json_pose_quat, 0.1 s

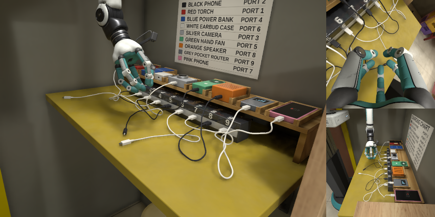R 419 -128 131, 9 -63 -77, -97 11 -20, 33, tips 0 -25 147, 23 -8 146, 14 20 146, -14 20 146, -23 -7 146. Base. Camera 27 -681 300, 62 71 -34, 77 -64 5
{"arm": {"position": [0.419, -0.128, 0.131], "rotation": [0.180, 0.602, -0.722, 0.289], "gripper": 0.033, "thumb": [0.000, -0.025, 0.147], "index": [0.023, -0.008, 0.146], "middle": [0.014, 0.020, 0.146], "ring": [-0.014, 0.020, 0.146], "little": [-0.023, -0.007, 0.146]}, "base": [0.000, 0.000, 0.000]}

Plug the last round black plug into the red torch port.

{"arm": {"position": [0.407, -0.132, 0.130], "rotation": [0.203, 0.544, -0.767, 0.274], "middle": [0.015, 0.020, 0.146], "little": [-0.023, -0.008, 0.146]}}
